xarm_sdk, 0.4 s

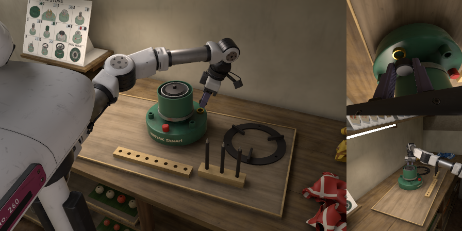R 783 -299 131, -1 35 -94, -100 -3 0, 28. Base. Camera -163 -446 779, 77 22 -60, 23 -97 -5
arm.set_servo_cartesian([783.3, -299.3, 131.0, -179.9, 20.6, -88.3])
arm.set_gripper_position(220)
base.move(0.0, 0.0, 0.0)

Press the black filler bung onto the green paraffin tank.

arm.set_servo_cartesian([792.4, -285.7, 110.3, -179.9, 20.6, -84.8])
arm.set_gripper_position(0)
base.move(-0.1, 0.1, 0.0)
